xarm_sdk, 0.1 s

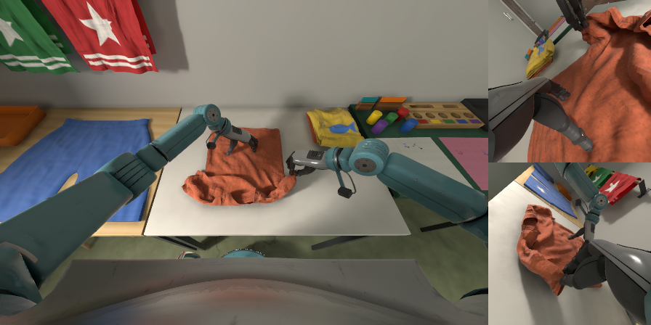R 414 -169 856, 9 12 -99, 52 84 15, 0, tips 14 37 126, 21 50 126, 5 52 126. L 549 12 795, 0 0 -100, -18 98 0, 95, tips 15 8 124, 21 -102 125, 4 -102 125. Base. Head 0 57. Camera 139 0 1345, 54 0 -84, 0 -100 0
right.set_servo_cartesian([414.1, -169.1, 856.4, 171.2, 0.9, 148.1])
right.set_gripper_position(0)
right.move_thumb(14.3, 37.2, 125.5)
right.move_index(21.1, 50.4, 125.7)
right.move_middle(4.7, 52.0, 126.4)
left.set_servo_cartesian([548.9, 11.7, 795.1, -179.7, 0.0, -169.8])
left.set_gripper_position(844)
left.move_thumb(15.3, 8.2, 123.7)
left.move_index(20.6, -102.2, 125.1)
left.move_middle(3.8, -101.9, 124.7)
base.move(0.0, 0.0, 0.0)
head.move(0.0, 57.3)

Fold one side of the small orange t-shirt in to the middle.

right.set_servo_cartesian([403.0, -179.6, 856.6, 167.6, 0.7, 139.5])
right.move_thumb(19.9, 75.8, 105.9)
right.move_index(18.4, 25.8, 113.1)
right.move_middle(4.9, 38.8, 119.1)
left.set_servo_cartesian([548.9, 12.8, 793.1, -180.1, 0.0, -169.7])
left.set_gripper_position(838)
left.move_thumb(15.4, 7.9, 123.8)
left.move_index(21.6, -102.2, 125.1)
left.move_middle(3.8, -101.8, 124.8)
base.move(-0.1, -0.1, 0.0)
head.move(-0.2, 57.3)
